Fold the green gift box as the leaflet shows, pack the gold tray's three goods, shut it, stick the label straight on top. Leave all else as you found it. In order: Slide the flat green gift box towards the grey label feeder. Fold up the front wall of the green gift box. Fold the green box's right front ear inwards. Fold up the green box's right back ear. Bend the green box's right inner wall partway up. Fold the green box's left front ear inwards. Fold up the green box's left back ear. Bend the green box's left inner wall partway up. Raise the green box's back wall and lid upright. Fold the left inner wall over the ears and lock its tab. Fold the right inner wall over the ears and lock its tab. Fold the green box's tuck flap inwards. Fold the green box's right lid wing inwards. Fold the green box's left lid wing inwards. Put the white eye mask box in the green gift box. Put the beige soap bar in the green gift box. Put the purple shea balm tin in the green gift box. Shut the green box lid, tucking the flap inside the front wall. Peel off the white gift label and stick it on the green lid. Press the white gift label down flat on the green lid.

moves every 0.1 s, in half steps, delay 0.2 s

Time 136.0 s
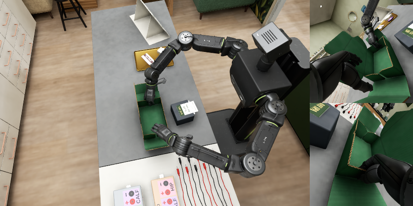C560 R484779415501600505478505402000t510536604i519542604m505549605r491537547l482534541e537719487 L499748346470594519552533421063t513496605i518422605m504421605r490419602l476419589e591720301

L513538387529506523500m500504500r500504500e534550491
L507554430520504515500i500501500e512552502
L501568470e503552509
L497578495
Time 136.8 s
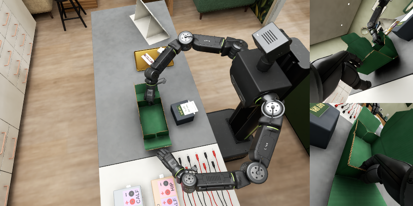C560 R484779415501600505478505402000t510536604i519542604m505549605r491537547l482534541e537719487 L501764323457581540542557429050t513492604i518429605m504430605r490429602l477428592e600738297

L494556529
L489530545
L487508559
L486496565498502500500
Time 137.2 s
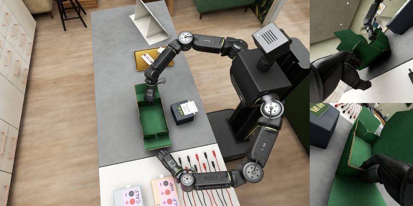C560 R484779415501600505478505402000t510536604i519542604m505549605r491537547l482534541e537719487 L501774326457581540542557429050t513492604i518429605m504430605r490429602l477428592e599744300

L486484563500506500500
L485472558500510500500e477486507
L485468558500516500500
L485468558500516500500
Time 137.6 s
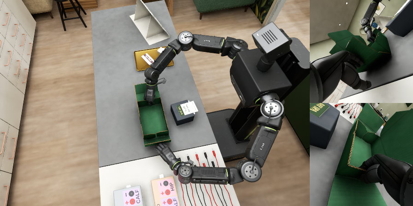C560 R484779415501600505478505402000t510536604i519542604m505549605r491537547l482534541e537719487 L499774336457581540541557429050t513492604i518430605m504430605r490429602l477428592e598746301

L489478549500514500500m500498500
hold
Lm501497500
hold
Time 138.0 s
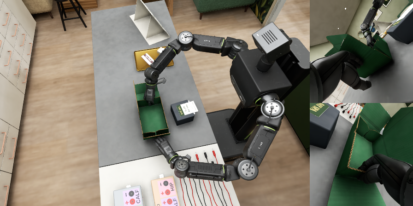C560 R484779416502600504478505403000t509535604i519541603m505549605r491537547l482534540e537719488 L497768343460580544535558426049t513492604i518430605m503431605r490429602l477428592e594744303

hold
Lm501497500
L498504502m501497501
L502510488498496500500
L504520474498492500500
L508526461498488500500
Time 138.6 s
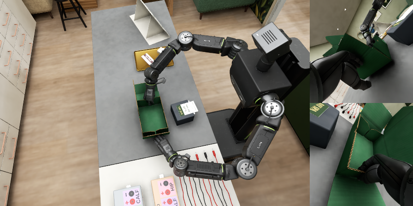C560 R484779416502600504478505403000t509535604i519541603m505549605r491537547l482534540e537719487 L497768345460580544534558426050t513492604i518429605m503429605r490429602l477428592e593744303

L509528453498488500500m501499499
L510522449498488500500
L510516445m500500499
L511512443498494500500
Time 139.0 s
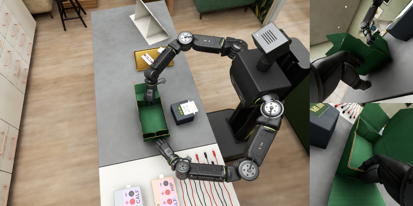C560 R484779415502600505479505402000t509536604i519541603m505549606r491537547l482534540e537719487 L498772339458581542538558428050t513492604i518429605m504428606r490429602l477428592e596745302

L509502443500496500500m500501500
L507470451500496500500e510476485
L506430462498498498500m499501500
L499400480488498496500
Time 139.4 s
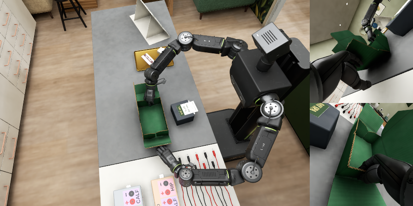C560 R484779415502600505479505402000t509536604i519541603m505549606r491537547l482534541e537719487 L500774330457581540541557429050t513492604i518429605m504428605r490429602l477428592e599745300

L492392497477498492500
L483398518459496490500
L475408535447494488500
L465430555445488492500
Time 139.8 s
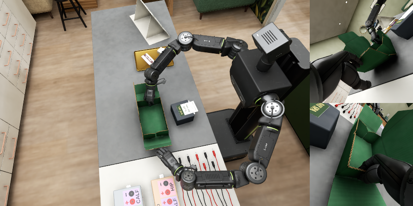C560 R484779415502600505479505402000t509536604i519541603m505549606r491537547l482534541e537719487 L500761325458583536543553427050t513492604i518429605m503429605r490429602l477428592e600738298

L456452574450482498500
L450476592455480503500e456446524
L449488597462480508500e451452529
L462496575472486508500
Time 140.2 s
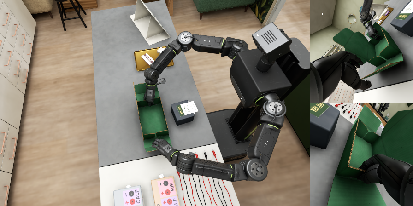C560 R484779415502600505479505402000t509536604i519541603m505549606r491537547l482534541e537719487 L496749331461592509549529418050t513492604i518429605m503429605r490429602l477428592e594726298

L479498547485492506500
hold
hold
hold
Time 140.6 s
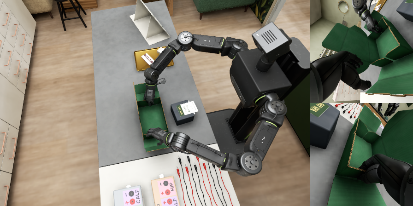C560 R484779415502600505479505402000t509536604i519541604m505549606r491537547l482534541e537719487 L490748343458590489556516419050t513492604i518429605m503429605r490429602l477428592e588720302

hold
hold
hold
hold
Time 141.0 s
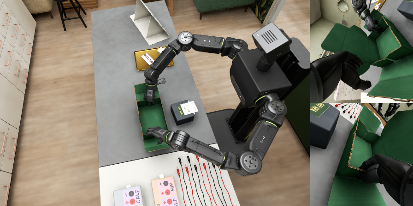C560 R484779415502600505479505402000t509536604i519541604m505549606r491537547l482534541e537719487 L490748344458590489556516419050t513492604i518429605m503429605r490429602l477428592e588720303

L500500502
hold
hold
L497500504
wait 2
L484500502
L472500500
L460500498
